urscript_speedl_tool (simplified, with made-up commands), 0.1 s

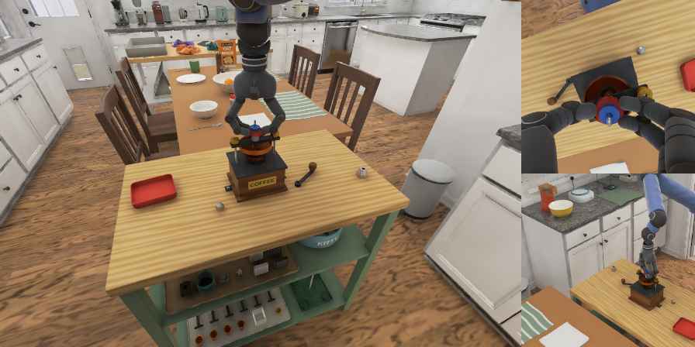R -15 336 619, 0 100 -1, -100 0 5, 31, tips 0 -28 158, 15 25 159, -15 26 159. Base. Head -3 38. Camera 525, 0 62 79, 100 0 0

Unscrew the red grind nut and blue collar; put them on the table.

speedl(in_tool([0.003, -0.002, -0.011, -0.03, 0.00, -1.78]), a=5)
rq_move(228)
set_thumb([0.000, -0.009, -0.001])
set_index([0.000, 0.000, 0.000])
set_middle([0.000, 0.011, 0.002])
set_base([0.000, 0.000, 0.00])
set_head([0.00, 0.00])
